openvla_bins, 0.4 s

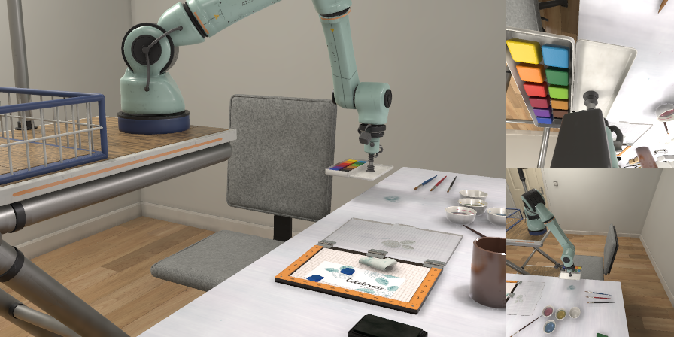R 317 8 1526, 0 97 23, 99 3 -16, 0. Camera 1193, 0 -97 -23

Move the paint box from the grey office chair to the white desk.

181 144 99 128 128 128 0
